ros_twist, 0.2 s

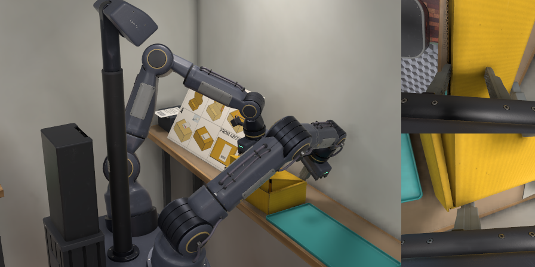R 593 -4 67, -3 50 -87, -5 86 50, 0. L 463 51 111, 15 1 -99, 99 6 15, 55. Base. Camera -553 -1352 939, 46 80 -38, 87 -50 -1

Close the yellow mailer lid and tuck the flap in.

right_twist: {linear: {x: 0.000, y: 0.000, z: 0.000}, angular: {x: 0.00, y: 0.00, z: 0.00}}
right_gripper: {position: 0.000}
left_twist: {linear: {x: -0.006, y: 0.002, z: -0.036}, angular: {x: -0.06, y: 0.66, z: 0.00}}
left_gripper: {position: 0.054}
cmd_vel: {linear: {x: 0.000, y: 0.000}, angular: {z: 0.00}}
